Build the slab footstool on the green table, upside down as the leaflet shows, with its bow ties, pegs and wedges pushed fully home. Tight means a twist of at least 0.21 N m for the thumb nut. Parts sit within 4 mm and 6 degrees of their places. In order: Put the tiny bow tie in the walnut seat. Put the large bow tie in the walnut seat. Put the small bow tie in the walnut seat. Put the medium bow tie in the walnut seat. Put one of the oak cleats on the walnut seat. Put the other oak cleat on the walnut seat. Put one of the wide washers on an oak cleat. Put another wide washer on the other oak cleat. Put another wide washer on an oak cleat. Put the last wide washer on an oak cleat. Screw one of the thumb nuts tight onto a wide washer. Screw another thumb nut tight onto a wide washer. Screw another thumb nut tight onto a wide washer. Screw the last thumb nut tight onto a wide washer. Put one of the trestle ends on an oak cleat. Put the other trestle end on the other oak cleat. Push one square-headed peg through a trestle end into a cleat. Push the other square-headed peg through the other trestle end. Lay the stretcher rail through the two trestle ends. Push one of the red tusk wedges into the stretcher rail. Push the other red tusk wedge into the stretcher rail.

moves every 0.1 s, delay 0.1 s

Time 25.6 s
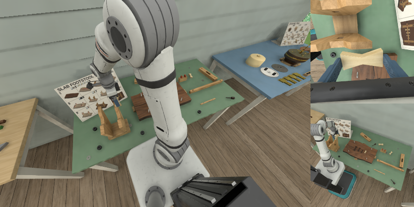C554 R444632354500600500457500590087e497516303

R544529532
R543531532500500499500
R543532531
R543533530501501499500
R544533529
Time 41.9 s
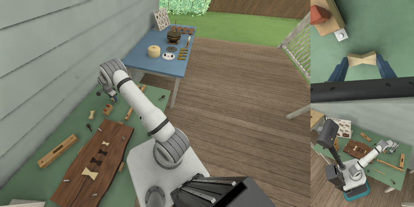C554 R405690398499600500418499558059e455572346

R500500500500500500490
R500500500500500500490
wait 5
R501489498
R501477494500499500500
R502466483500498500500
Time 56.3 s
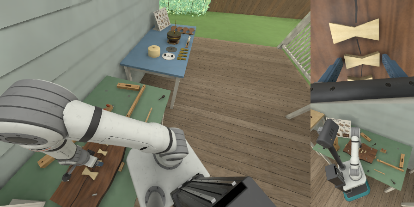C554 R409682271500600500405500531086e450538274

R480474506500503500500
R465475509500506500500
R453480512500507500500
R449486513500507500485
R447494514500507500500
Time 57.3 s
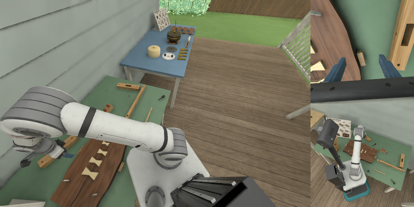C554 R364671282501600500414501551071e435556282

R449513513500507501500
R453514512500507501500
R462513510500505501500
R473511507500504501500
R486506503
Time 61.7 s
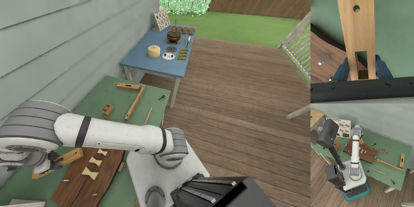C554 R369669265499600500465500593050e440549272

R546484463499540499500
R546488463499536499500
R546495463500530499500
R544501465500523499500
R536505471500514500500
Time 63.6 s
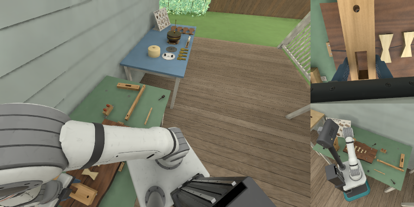C554 R400668240500600500530500595050e456536259

R498510501
R499510500
R501511500
R500512500
R500516500
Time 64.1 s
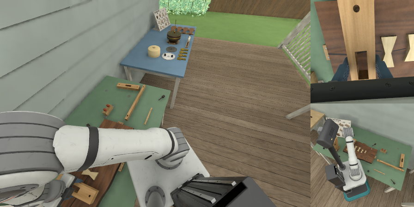C554 R400674240500600500530500595050e452539258

R500518500
R500519500
R500517500
R500510500
R500503500
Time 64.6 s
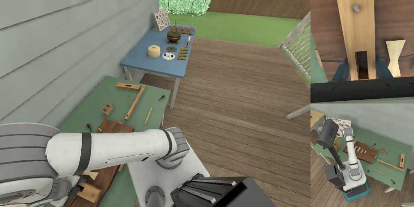C554 R400682240500600500531500595049e447545256

hold
hold
R500501500
R500500500500500500518
hold
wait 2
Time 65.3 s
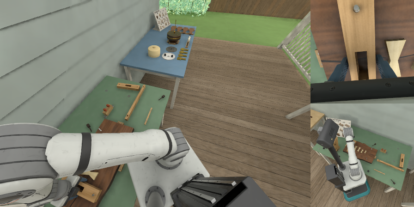C554 R400682240500600500531500595068e448545256

R500497500
R500487500
R501476503
R503470515
R505469530
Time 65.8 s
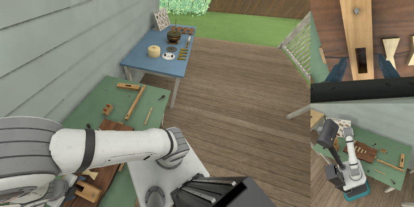C554 R400674243500600500530500595068e452539259

R507472544500499500500
R509476552500499500503
R509479556501499499500
R509480556501499499500
R510483557
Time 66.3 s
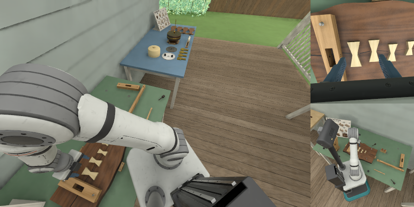C554 R405661269500600500529500596071e462528275

R510486558501499500500
R510490559
R509494559501499500500
R509498560500498500500
R510501560
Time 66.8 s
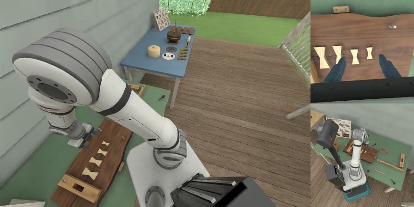C554 R410656300500600500527500596071e468525290

R510505560501499499500
R510507560
R509509559501499500500
R509511559
R509511559501499500500
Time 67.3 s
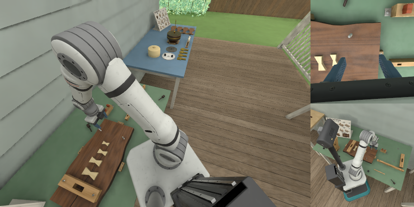C554 R415660332500600499525501597071e468529306

R509511559
R510511559501499500500
R510512559501498500500
R509512559
R509511559501499500500
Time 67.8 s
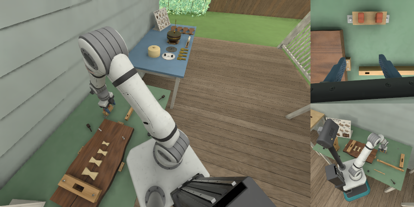C554 R420666363500600500523500597071e467537323

R509511559
R509510559501499500500
R509510559
R510510559500499499500
R510510558500499500500
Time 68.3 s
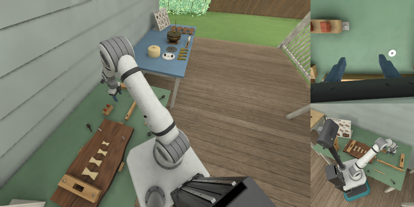C554 R425671395500600499521500598071e469550341

R509510558501499500500
R510510558501499500500
R510510558501499500500
R509509557501499500500
R509508554501499500500
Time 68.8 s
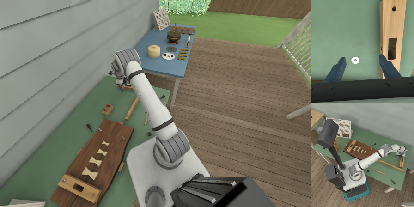C554 R430677426500600500519500598071e471570358

R507506544501499500500
R505505532
R502502517
R501501506
R500499501
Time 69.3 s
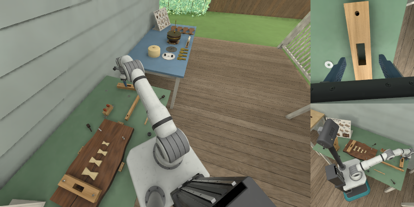C554 R432679440500600500518500598071e473584365

hold
R500501499
R500508499
R500515499
R500521499
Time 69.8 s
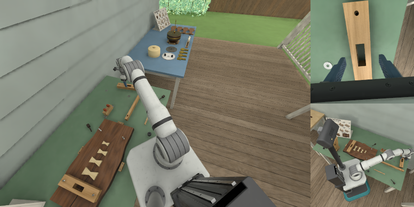C554 R432682440500600500518500598071e473585365

R500523498
R500521498
R500519498
R500511499500499501500
hold
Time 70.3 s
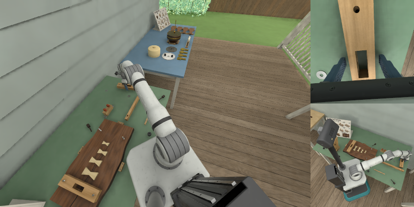C554 R432692439500600500517500599071e472591366

R500499500500500500500
R500499500500500500460
R500500500500500500460
R501500500500500500460
R500500499500500500460
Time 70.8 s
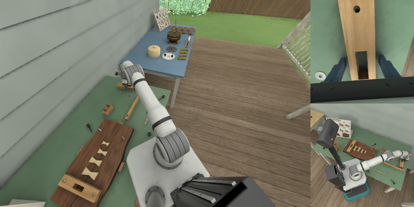C554 R432692440500600500517500599060e472591366

R500500500500500500460
R500499500500500500460
R500499500500500500490
R500499500500500500490
R500499500500500500490
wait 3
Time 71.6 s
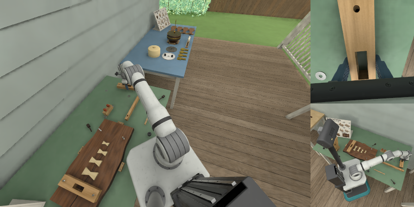C554 R432692439500600500517500599050e472591366

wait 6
R501498500
hold
hold
R500499499
R500497499
R500487498
R500476494
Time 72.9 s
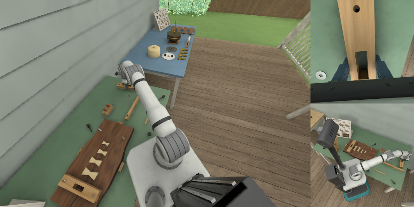C554 R432691439500600500517500599050e472589366

R499469479500501500500
R498467462500502500500
R496467452
R496469449500501500500
R497473447499502500500
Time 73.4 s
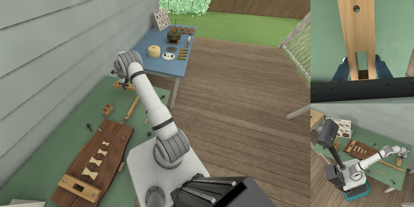C554 R431674420499600501519499598050e472563354

R497477445
R496482443499502500500
R496486443
R496488442499502499500
R496490442
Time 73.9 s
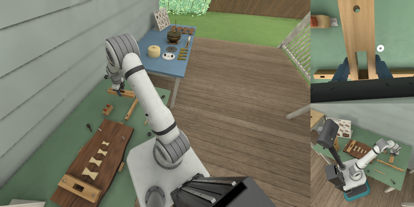C554 R429665390500600500523500597050e473543337

R496492441500502500500
R496494441
R496495441499502500500
R496497441
R496499442499501500500
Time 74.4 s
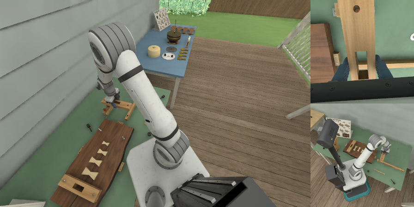C554 R427662359500600500526500597050e473531320

R496500441499502500500
R496502441
R495504442500502500500
R495505443
R496507446499501500500
